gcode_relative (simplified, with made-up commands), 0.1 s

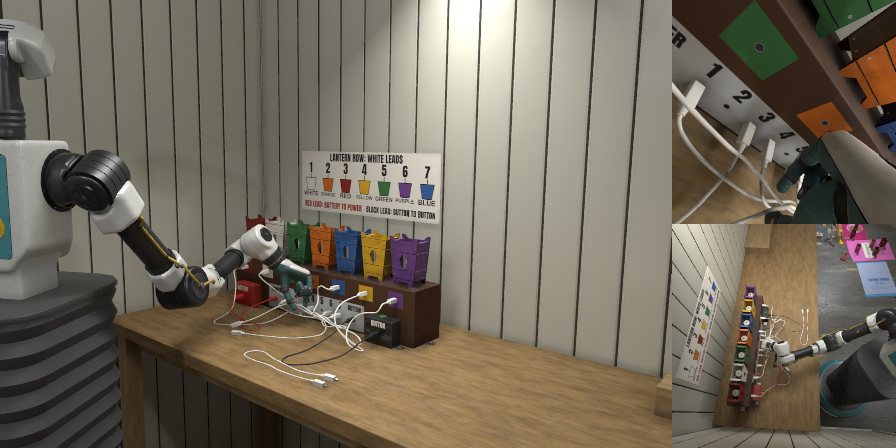R 543 -445 63, -21 -23 -95, 74 -67 0, 8, tips 15 31 124, 16 64 125, 6 43 74, -10 40 65, -21 39 59. Base. Camera -1029 -895 530, 97 21 -14, 21 -98 0

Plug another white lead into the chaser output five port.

G91 G1 X-1.5 Y6.3 Z7.6 A2.0 B-1.2 C1.7 S10.7
